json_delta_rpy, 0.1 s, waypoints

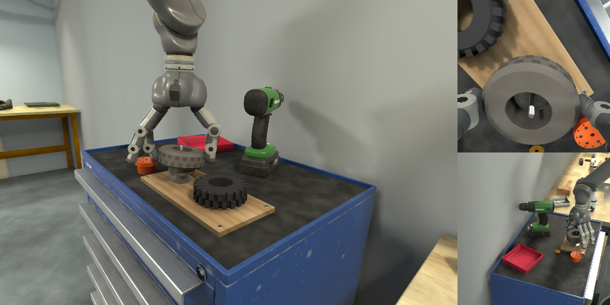R 457 -268 73, 0 1 -100, -1 100 1, 99, tips 0 -66 176, 30 98 175, 0 56 178, -30 98 175. Base. Camera -114 -358 240, 96 -3 -27, -2 -100 4

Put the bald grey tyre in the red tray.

{"arm": {"position": {"x": 0.2, "y": -0.1, "z": 3.2}, "grip": 0.55, "thumb": {"thumb_x": 0.0, "thumb_y": 15.9, "thumb_z": 0.4}, "index": {"index_x": 0.0, "index_y": -2.3, "index_z": 0.6}, "middle": {"middle_x": 0.0, "middle_y": -26.3, "middle_z": -3.0}, "ring": {"ring_x": 0.0, "ring_y": -2.0, "ring_z": 0.7}}, "base": {"forward": -0.1, "left": 0.0, "turn_left": 0.0}}
